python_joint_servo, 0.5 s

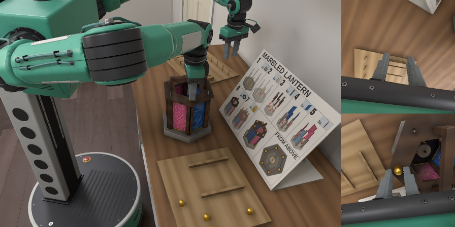R joints 113 24 -111 105 -71 75 -120, 531 -53 204, -2 -1 -100, -26 97 0, 21. L joints 109 42 -113 88 -75 81 -7, 652 275 194, -1 0 -100, -75 -66 1, 33. Torso joints 608. Base. Camera 599 -825 740, -14 77 -63, 98 18 1
right.servo_j([1.974, 0.411, -1.938, 1.830, -1.244, 1.309, -2.098])
right.gripper.move(0.021)
left.servo_j([1.898, 0.735, -1.967, 1.539, -1.317, 1.420, -0.120])
left.gripper.move(0.033)
torso.move(0.608)
base.move(0.000, 0.000, 0.000)

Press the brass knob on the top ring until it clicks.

right.servo_j([1.996, 0.409, -1.943, 1.829, -1.222, 1.311, -2.106])
right.gripper.move(0.008)
left.servo_j([1.899, 0.735, -1.967, 1.539, -1.316, 1.422, -0.120])
torso.move(0.607)
